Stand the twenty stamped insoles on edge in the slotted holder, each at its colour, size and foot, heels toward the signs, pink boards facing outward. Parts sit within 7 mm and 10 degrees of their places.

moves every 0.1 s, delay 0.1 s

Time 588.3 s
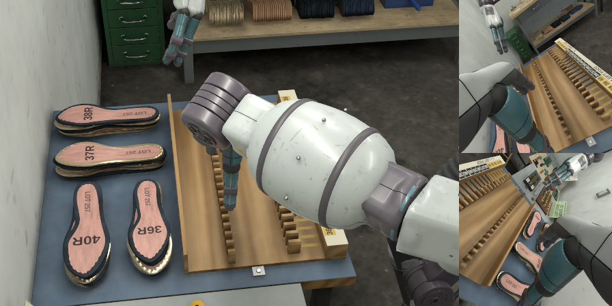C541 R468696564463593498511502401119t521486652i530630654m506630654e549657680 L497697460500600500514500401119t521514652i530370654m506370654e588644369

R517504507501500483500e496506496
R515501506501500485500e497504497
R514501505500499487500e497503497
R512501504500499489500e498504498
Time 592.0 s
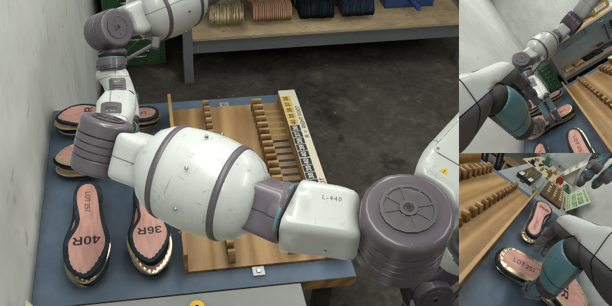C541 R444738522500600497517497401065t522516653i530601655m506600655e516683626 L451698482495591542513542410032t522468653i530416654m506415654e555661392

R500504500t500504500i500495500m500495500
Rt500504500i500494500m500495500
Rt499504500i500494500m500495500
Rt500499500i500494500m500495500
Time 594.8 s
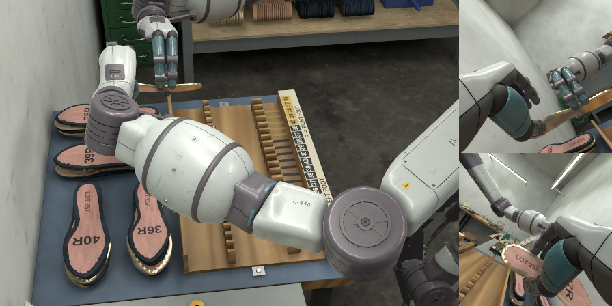C541 R465706537510568428512427433048t522522653i530590655m506591654e545702654 L446691520487571569510571430036t521470653i530414654m506414655e548682408

R500500500
L500504506t500496500i500502500m500504500
L498512514t500494500i500503500m500505500
L497517518499499499500i500504500m500506500
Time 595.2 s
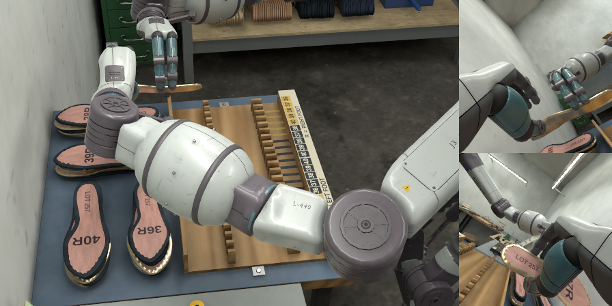C541 R465707537510568428512427433048t522522653i530590655m506591654e545702654 L445691520486570570509571430034t521469653i530414654m506415655e548683408

L497516516t500496500i500504500m500506500
L498512513t500496500i500504500m500506500
L499511510t500496500i500504500m500506499
L499507507t500496500i500504500m500506499
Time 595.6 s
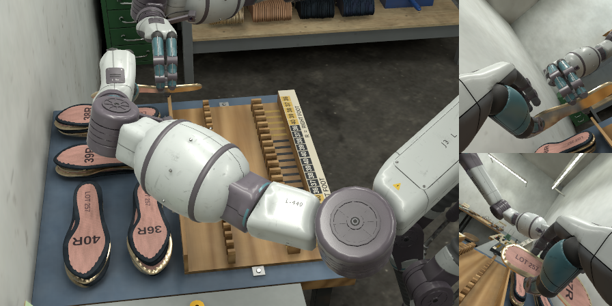C541 R465707537510568428512427433048t522522653i530590655m506591654e545702654 L444698527487571569511571430022t522463653i530420654m506423655e546686413

Lt500496500i500504500m500505500
Lt500496500i500504500m500504500
Lt500496500i500504500m500504500
Lt500496500i500504500m500505500
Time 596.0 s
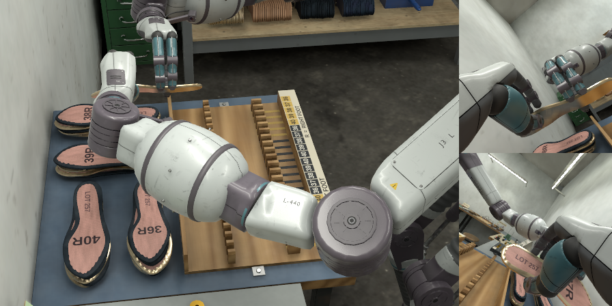C541 R465707537510568428512427433048t522522653i530590655m506591654e545702654 L444699528486571569511571430011t522458653i530425654m506429654e546687414

Lt499500500i500504500m500505500
Lt500501500i500504500m500499500
Rt501512498i500493499m500496499 Li500504500
Rt499500500i500499500m500499500 Li500504500
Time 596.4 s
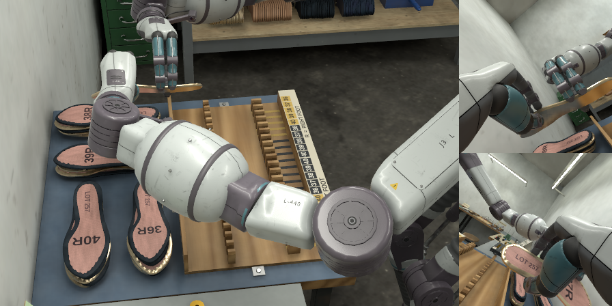C541 R465707537510568428512427433048t522522653i530590655m506591654e545702654 L444699528486571569511571430007t521458654i530429654m506432655e546687414

Rt500499500i500501500m500501500 Li500505500
Lt500495499i500501500m500502500
R499495505t500501500i500501500m500501500 Lt501488497i500504498m500504499
R498485516t500499500i500501500m500501500 Lt501482494i500507496m500505497
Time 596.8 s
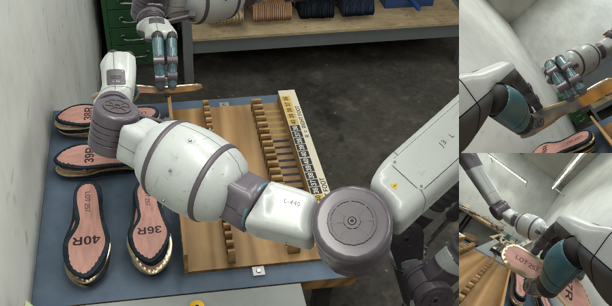C541 R465707537510568428512427433052t522519654i530591655m506592655e545702654 L444699528486571569511571430007t522459654i530433655m506431655e546687414

R496478528501500500500t500496500i500505500m500506500e501484515 Lt501483494i500510495m500505497
R493479537503500500500t500493500i500510500m500508500e500478518 Lt501484495i500512496
R490487541507500500500t500496500m500507500e499476517 Lm501506498
R486498543511500501500e498476515
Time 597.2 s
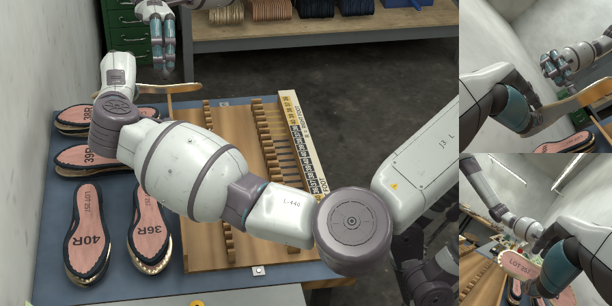C541 R463700547510569429512428432061t522516654i530597655m505598655e545696659 L444699528486571569511571430003t522455653i530432654m505432654e546687414

R484507543514501501500t500501500i500501500e496477513 L507501506497500500500e499491494
R483511542515501501500e496478510 L521502518490500501500e497478488
R484510543515501501500e495478508 L532500527485500501500e494465486
R485509543516501501500e494478507 L536501531483500501500e490457489
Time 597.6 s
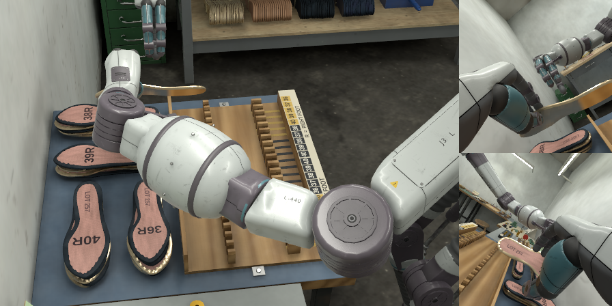C541 R456702565508581442512441420066t522514654i530601655m505601655e544687664 L447700531486575565510566426003t522455653i531433655m506432655e545683412

R484510544516501501500e494480506 L536503530482500501500
R483511542516501502500e493482504 L535502530482500501500
R486509533512500501500e495486502 L534502529483500500500
R494504517507500501500 L535502530483500500500
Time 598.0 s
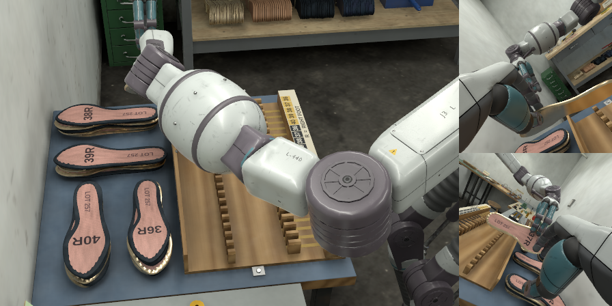C541 R449706584505592460513460409066t522515654i530601655m505601655e542679666 L462702544485588544510546412003t522455653i531433655m506432655e540664409

R499501504 L536503531483500500500
L536501531483500501500
L536502531482500500500
L535503531482500500500e480449543
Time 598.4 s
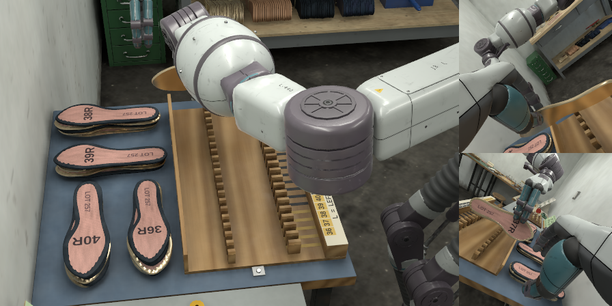C541 R447708588505594466513466407066t522515654i530601655m505601655e541677667 L476704556485596522510523403003t522455653i531433655m506432655e531640417

L527503524486500500500e485462538
L513501512
hold
L499500498500500500500
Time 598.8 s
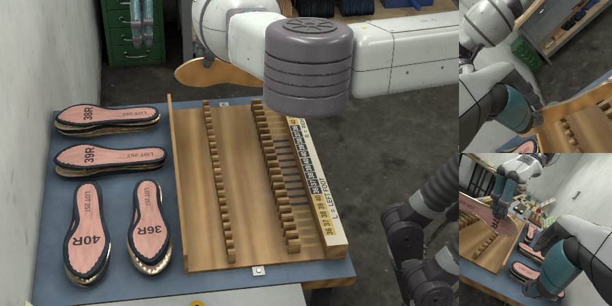C541 R447708588504594466513465407066t522515654i530601655m505601655e541677667 L487705565485599503511505401003t522455653i531433655m506432655e525624431

hold
hold
R494508485505500500500t500497500i500503500m500504500 L501513501501497499500t503484495
R488515467509500501500t500496500i500504500 L502526500502495498500
